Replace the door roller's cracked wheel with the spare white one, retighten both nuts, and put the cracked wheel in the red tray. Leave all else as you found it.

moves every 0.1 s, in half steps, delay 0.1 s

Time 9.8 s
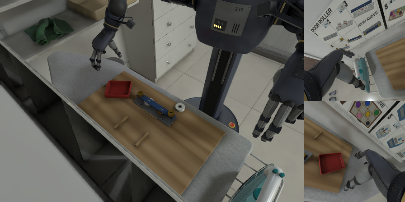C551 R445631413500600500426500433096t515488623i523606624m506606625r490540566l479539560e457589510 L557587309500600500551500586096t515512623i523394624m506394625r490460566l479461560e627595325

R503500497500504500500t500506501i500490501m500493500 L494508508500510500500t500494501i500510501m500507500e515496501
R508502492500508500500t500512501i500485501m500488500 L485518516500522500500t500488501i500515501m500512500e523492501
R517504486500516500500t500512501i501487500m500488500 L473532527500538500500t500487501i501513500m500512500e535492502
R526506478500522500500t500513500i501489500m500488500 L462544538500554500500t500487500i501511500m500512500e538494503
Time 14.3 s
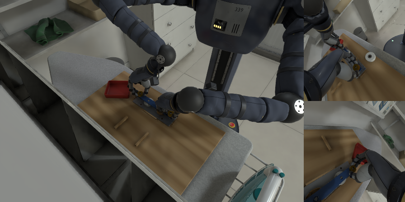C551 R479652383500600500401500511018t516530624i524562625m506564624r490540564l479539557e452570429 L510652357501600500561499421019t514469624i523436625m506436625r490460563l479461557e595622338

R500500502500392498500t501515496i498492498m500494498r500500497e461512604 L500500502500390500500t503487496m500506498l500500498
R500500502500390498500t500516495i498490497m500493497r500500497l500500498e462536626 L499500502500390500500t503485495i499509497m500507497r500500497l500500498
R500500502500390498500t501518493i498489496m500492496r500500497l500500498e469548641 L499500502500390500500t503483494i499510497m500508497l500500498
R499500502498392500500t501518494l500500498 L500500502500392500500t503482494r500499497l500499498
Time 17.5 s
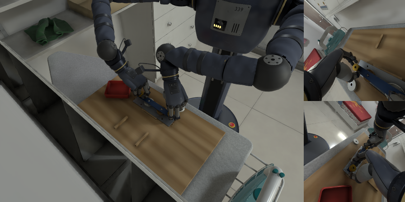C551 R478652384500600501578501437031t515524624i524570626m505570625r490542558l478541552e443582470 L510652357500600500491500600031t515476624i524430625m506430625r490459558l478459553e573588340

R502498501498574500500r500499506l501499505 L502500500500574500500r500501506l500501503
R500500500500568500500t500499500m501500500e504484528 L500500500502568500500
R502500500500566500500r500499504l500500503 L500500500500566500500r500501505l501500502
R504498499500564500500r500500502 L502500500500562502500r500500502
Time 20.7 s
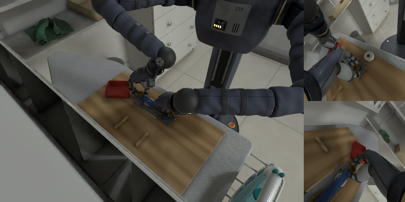C551 R479652383500600501402500521020t516529624i524563625m506564624r490540565l479539558e451576430 L510652357500600500553500415020t515471624i524437625m506436624r490460565l479461559e598599329

R501498504498412500500r500500497l501501497 L502498501500412500500t501491498i499505499m500503499r500500497
R499498504498418500500t500513497i499494499m500494499r500500497l501500498 L500498502500418500500r500500497l501500498
R499498502500422500500t499512497r500500497l500500498e478488573 L498498500500422500500t503491498i499507498m500505498r500500497l501500498
R499498502500424500500r500500497l500500498 L500500500498424500500t503489497i498508498r500500497l500500498e519478493
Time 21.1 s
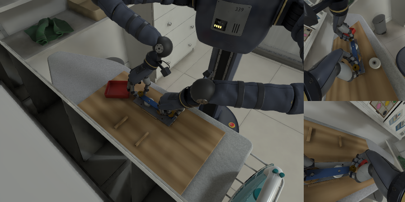C551 R479652384500600500408500461019t517530624i523563625m506563625r490540561l479540555e446573443 L510652357501600500592499461019t515470624i524437625m507436624r490460561l479461555e607594326

R500500502500426500500i499494498r500500497l500500498 L500500502500426500500r500500497l500500498
R499500502500422500500e485522600 L500500502500424500500l500500498
R499500502500416500500r500501498l500501498 L500500500500416500500r500499497l500499498
R499500502498412499500 L500498500500412500500
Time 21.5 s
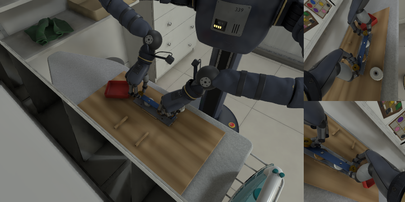C551 R479652384500600501444501417018t517530624i523563625m507563625r490540558l479540553e443575462 L510652357500600500599500517019t515470624i524437625m507436624r491460558l479460553e607594326

R499500502500414498500e501498584 L500500500500412500500
R499500502500416498500t498512496m499495497r499501499l500501499 L500500500498416500500r499499499l500499499
R498500500500424500500 L500498500498424500500
R496500501498436499500e506478515 L500498500500436498500
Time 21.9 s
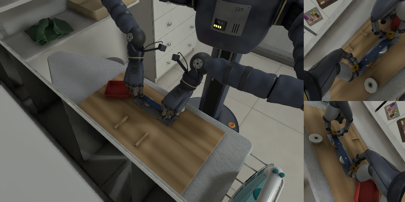C551 R479652384500600501501501400018t516530624i523563625m506564624r490541557l478541551e444574474 L510651357499600500571501570019t516470624i524437625m507436624r490459557l478459552e596599330

R496500501498442499500m500494498r500501499e503478505 L500500500500442498500t501489497r500498499l500499499
R496498499500444500500e500498500 L500500500500444498500
R498500499500444500500e496522501 L500500500500444500500
R498500499500442498500e495536497 L500500500500442500500e455506525
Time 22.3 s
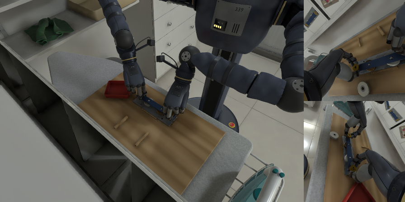C551 R479652384499600501542501409018t516530624i523563625m506564625r490542556l478542551e444573475 L510651357499600500536500593019t516470624i524437625m507437624r490457556l478458551e586603335

R498498499500442498500e494540491 L500500500500442498500e450484524
R498500499500432500500e495544477 L500500500500434498500e444462525
R498500499500416500500 L500500500500418498500e436454534
R500498498500404498500 L500500500500404500500e437464539
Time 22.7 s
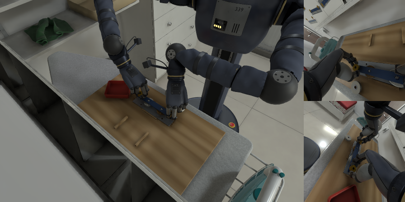C551 R478651384499600500581501441018t515531624i523563625m506564625r490542556l478542551e443581470 L510652357500600500486500599019t516470624i524437625m507437624r490457556l478458551e574597340

R500498498500398498500 L500500500500400500500e438458543
R500500498501396498500 L500500498500398500500e448456541
R501500498502396500500 L500498498500398500500e456466539
R501498498500416500500 L500498500502416500500e468480530
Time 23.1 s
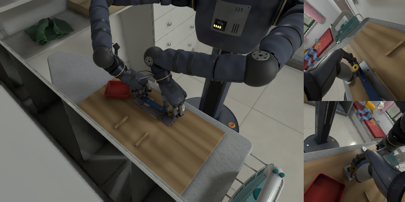C551 R478651384500600500599500512018t515530624i523563625m506564625r490542556l478542551e444582452 L509651357500600499423500563019t515470624i523437625m507437624r490457556l478458551e563589349

R501498498502456500500e507510459 L500498500502456500500
R502498500502486500500
hold
hold
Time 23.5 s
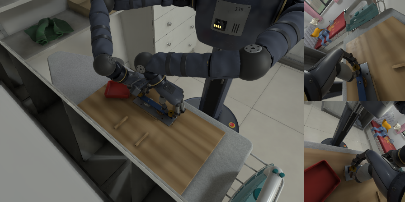C551 R478651384500600500595500531018t515530624i523563625m506564625r490542556l478542551e445584447 L509651357500600500412500547019t515470624i524437625m507436624r490457556l478458551e561588351

hold
R502498500500506500500t499509498i500496499m500495498 L500500500500506500500t501491498i499507498m500503500
R502498500500518500500t500504499i500498499m500498499 L500500500500518500500t500497499i500502499m500501500
R502500500500552500500t500499500i500501500m500501500 L502500500500550500500t500501500i500499500m500499500e515502484
R502500500500584502500t500498500i500503500m500502500e489494575 L502500500500584502500t500502500i500498500m500498499e531510468
